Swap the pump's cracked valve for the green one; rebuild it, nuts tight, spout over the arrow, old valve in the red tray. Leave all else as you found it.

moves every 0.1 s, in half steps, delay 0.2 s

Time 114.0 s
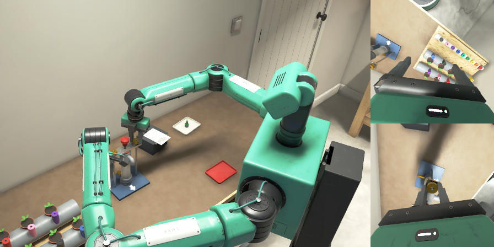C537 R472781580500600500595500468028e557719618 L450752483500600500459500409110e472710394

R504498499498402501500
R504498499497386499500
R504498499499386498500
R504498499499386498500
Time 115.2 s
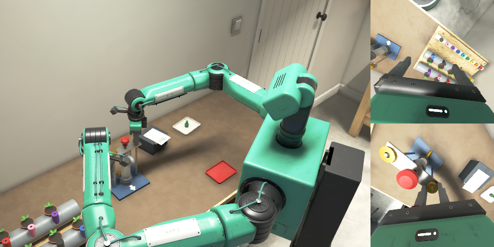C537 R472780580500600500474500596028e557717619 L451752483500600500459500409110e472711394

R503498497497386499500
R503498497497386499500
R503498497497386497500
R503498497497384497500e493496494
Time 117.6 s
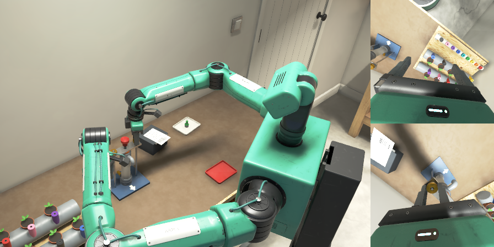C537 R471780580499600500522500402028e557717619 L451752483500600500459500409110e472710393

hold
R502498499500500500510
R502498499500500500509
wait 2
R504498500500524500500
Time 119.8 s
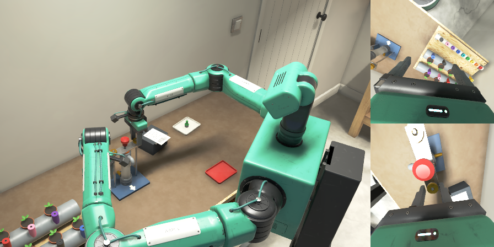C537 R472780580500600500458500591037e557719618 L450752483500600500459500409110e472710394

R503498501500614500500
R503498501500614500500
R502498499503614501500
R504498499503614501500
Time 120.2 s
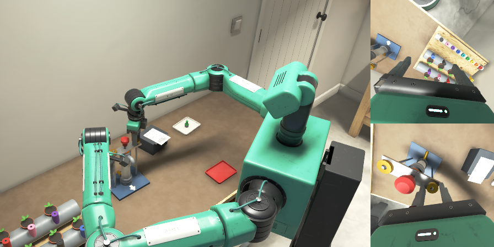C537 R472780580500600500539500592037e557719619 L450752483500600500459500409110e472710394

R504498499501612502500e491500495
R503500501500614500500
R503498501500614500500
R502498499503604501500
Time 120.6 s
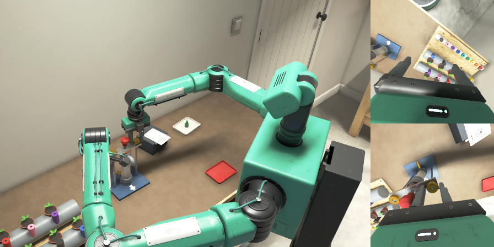C537 R472780580500600500597500523037e557719619 L451752483500600500459500409110e472710393

R502498499503586501500
R504498499500558500500
R504498500500528500500
R503498501
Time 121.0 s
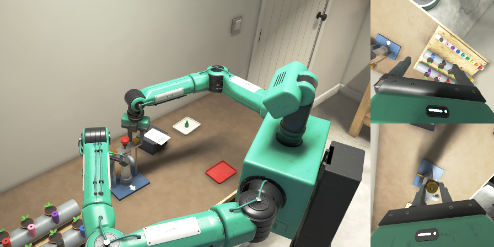C537 R472780580500600500595500469037e557720618 L450752483500600500459500409110e472710394

hold
R502498499500498500463
hold
hold
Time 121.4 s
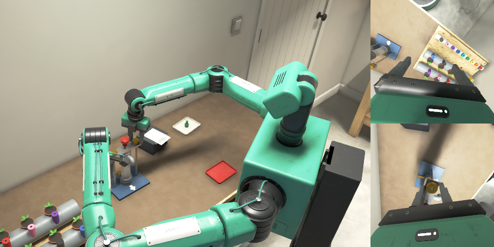C537 R472780580500600500595500469029e557720618 L450752483500600500459500409110e472710393

hold
R504498499500480500500
R504498499498436501500
R504498499497400499500
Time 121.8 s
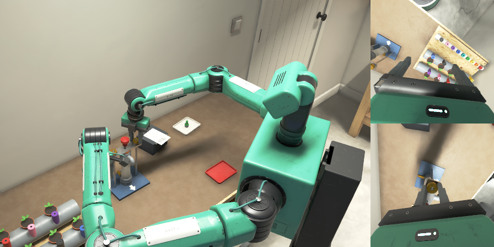C537 R472780580500600500598500479028e557720618 L450752483500600500459500409110e472710393

R504498499497388499500
R504498499499384498500
R504498499499386498500
R504498499499386498500
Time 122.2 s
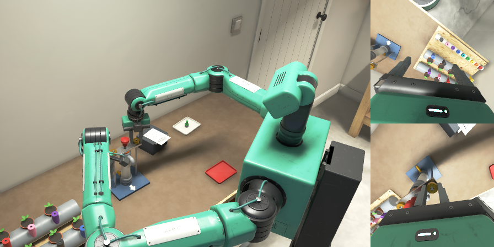C537 R472780580500600500588500548028e557720619 L451752483500600500459500409110e472710393

R504498499499386498500
R504498499499386498500e491492495
R504498499499386498500
R504498499499386498500
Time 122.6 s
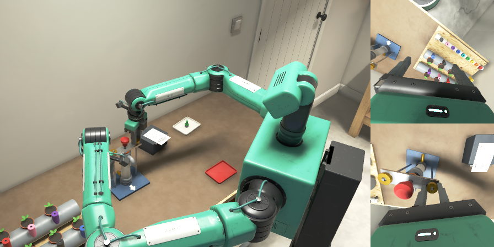C537 R472780580499600500523500597028e557719619 L451752483500600500459500409110e472710394

R503498497499386496500
R503498497499386496500
R503498497499384498500
R503498497497384499500
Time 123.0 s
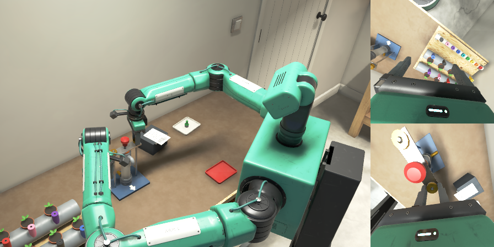C537 R472780580500600501435500576028e557718619 L451752483500600500459500409110e472710394

R503498497497386499500
R503498497497388499500
R503498497499386496500
R503498497499386496500
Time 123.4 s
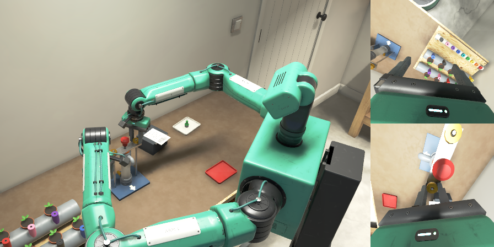C537 R472780580499600501400499504028e557718619 L451752483500600500459500409110e472710394

R503498497499386496500
R503498497499384496500e493496494
R503498497499384496500
R503498497499386498500
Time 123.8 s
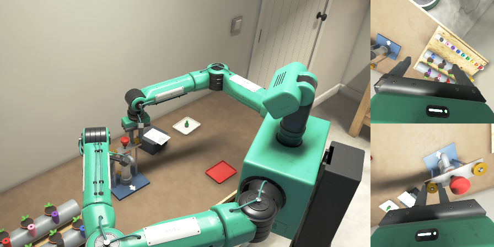C537 R472780580499600500424500436028e557717619 L450752483500600500459500409110e472710394

R504498499499388498500
R504498499499396498500
R504498499499414498500
R504498499499440498500
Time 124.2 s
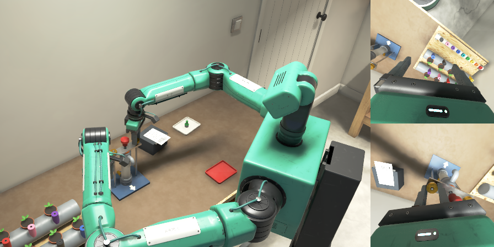C537 R471780580499600500493500400028e557717619 L450752483500600500459500409110e472710393

R504498499499470498500
hold
hold
R504498499499502498510
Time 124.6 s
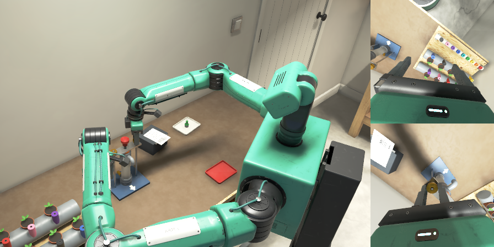C537 R471780580500600500521500402028e557717619 L450752483500600500459500409110e472710393

R504498499499502498509
R504498499
R502498499500500500500
R502498499500504500500
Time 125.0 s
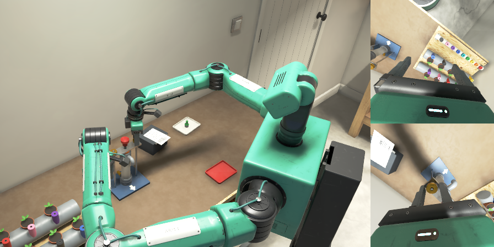C537 R472780580500600500520500402037e557717619 L451752483500600500459500409110e472710393

R503498501500542500500
R503498501501586502500
R503498501503608501500e497498497
R504498499503612501500
R502498499501614502500
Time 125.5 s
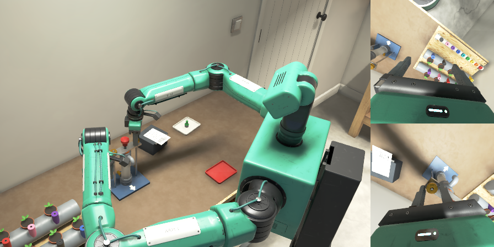C537 R472780580500600500470500405037e557717619 L451752483500600500459500409110e472710394

R502498499501614502500
R503498501500614500500
R502498499500614500500
R502498499501614502500
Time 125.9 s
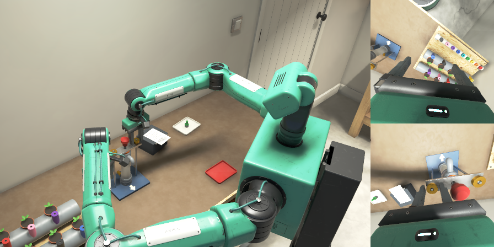C537 R472780580500600500409500458037e557718618 L451752483500600500459500409110e472710394

R504498499503614501500e497498497
R504498500503614501500
R503498501501614502500
R502498499501614502500
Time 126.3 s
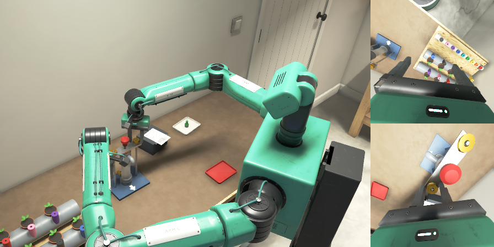C537 R472780580500600500404500529037e557717618 L450752483500600500459500409110e472710394

R502498499501616502500
R502498499501614502500
R504500500500614500500
R504498500500614500500
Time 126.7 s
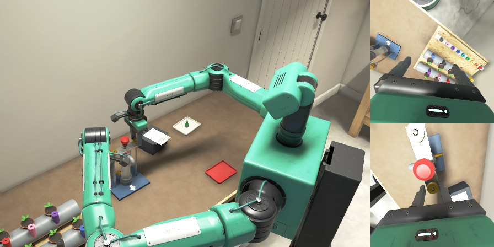C537 R472780580500600500467500595037e557719619 L450752483500600500459500409110e472710394

R503498501503614501500e497498497
R502498499503614501500
R502498499501614502500
R502498499500614500500
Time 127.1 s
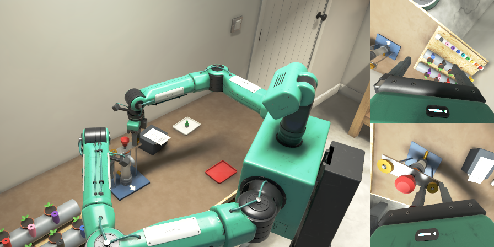C537 R472780580500600500548500588037e557719619 L451752483500600500459500409110e472710394

R503498501500614500500
R502498499503614501500
R502498499503612501500
R504498499500596500500
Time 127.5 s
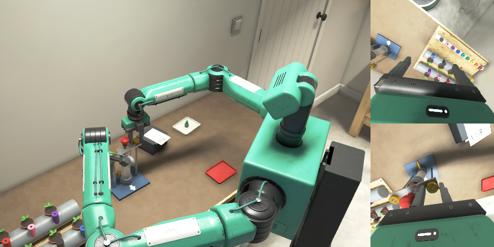C537 R472780580500600500597500524037e557720619 L450752483500600500459500409110e472710394

R504498500500574500500
R503498501500542500500
R502498499500516500500
hold
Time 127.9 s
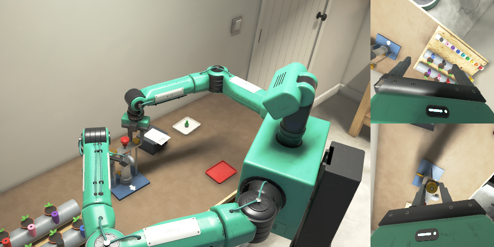C537 R472780580500600500596500471037e557721618 L450752483500600500459500409110e472710394

R502498499500500500463
hold
hold
hold
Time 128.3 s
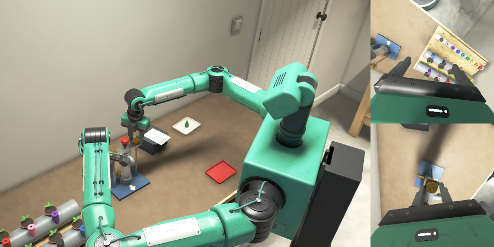C537 R472780580500600500595499468029e557721618 L450752483500600500459500409110e472710394

R504498500501494502500
R504498500500458500500
R504498500500414500500e491492495
R504498500500392500500
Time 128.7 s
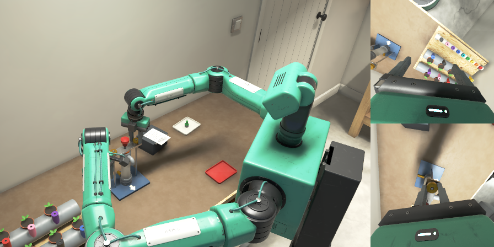C537 R472780580500600500596500473028e557721618 L450752483500600500459500409110e472710394

R504498500499386498500
R502498499499386498500
R502498499499386498500
R502498499499386498500
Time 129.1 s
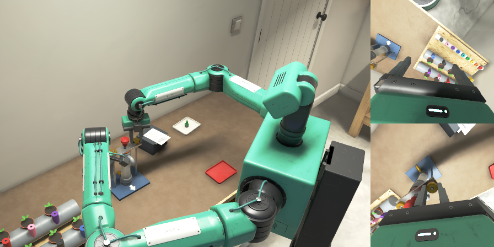C537 R472780580500600500588500548028e557719619 L451752483500600500459500409110e472710394

R502498499499386498500
R502498499499386498500
R502498499499384498500
R501498497499384498500
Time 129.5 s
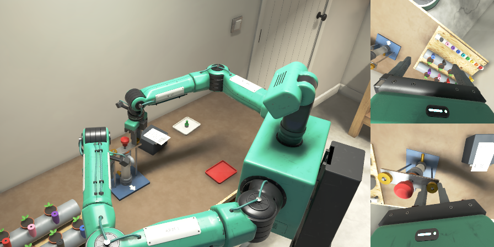C537 R472780580500600500524500597028e557719619 L451752483500600500459500409110e472710394

R501498497499386498500
R501498497497386499500
R501498497497386499500
R503498497497386499500
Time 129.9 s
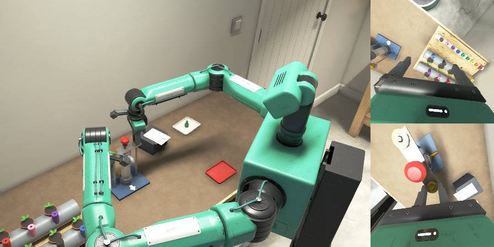C537 R472780580500600501435499576028e557718619 L451752483500600500459500409110e472710394

R503498497499386496500e491494493
R502498495499386496500
R502498495497386497500
R502498495497386497500
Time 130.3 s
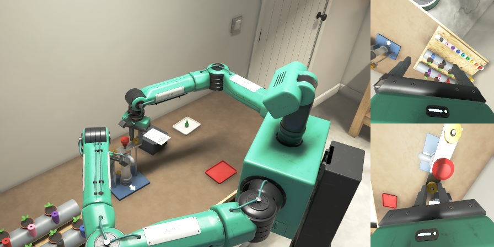C537 R472780580499600501400499504028e557717619 L450752483500600500459500409110e472710393

R505498496499386496500
R505498496499384498500
R505498496499386496500
R505498496499386496500
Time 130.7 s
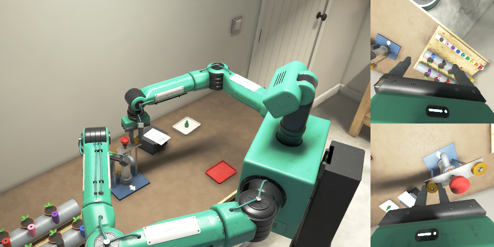C537 R471780580499600500423500436028e557717619 L450752483500600500459500409110e472710393

R505498496499388498500
R506498498499404498500
R506498498499426498500
R506498498499456498500
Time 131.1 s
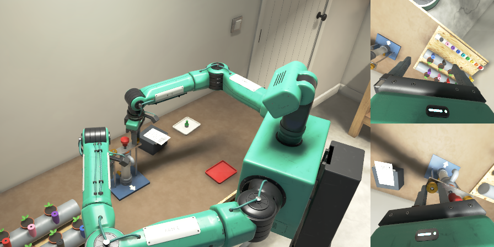C537 R471780580499600500501500400028e557717619 L450752483500600500459500409110e473710393

hold
hold
hold
R504498499500500500500
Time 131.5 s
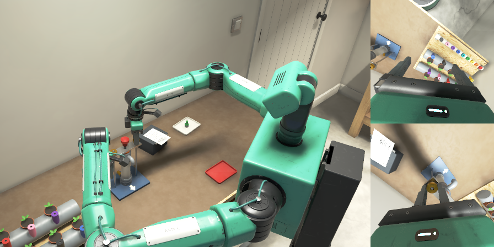C537 R471780580499600500521500402028e557717619 L450752483500600500459500409110e473710393

hold
hold
hold
R502498499500500500500
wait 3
R502498499500500500510
R502498499500500500509
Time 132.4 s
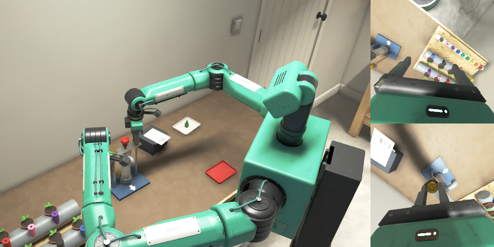C537 R471780580499600500521500402028e557717619 L451752483500600500459500409110e472710393

hold
hold
R504498500500510500500
R506498500500548500500
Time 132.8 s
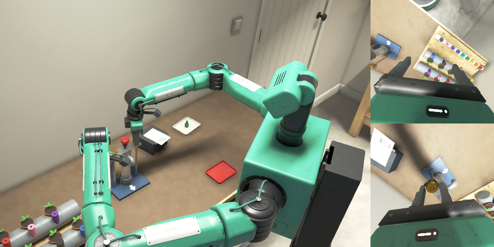C537 R471780580499600500521500402037e557717619 L450752483500600500459500409110e472710393

R506498500500590500500
R504498499502610499500
R502498499502614499500
R502498499500614500500
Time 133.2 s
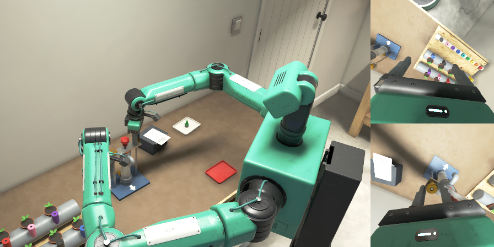C537 R472780580500600500458500409037e557718619 L451752483500600500459500409110e472710393

R503498501501614502500
R504498500501614502500
R504498499501614502500
R502498499501614502500e494500496
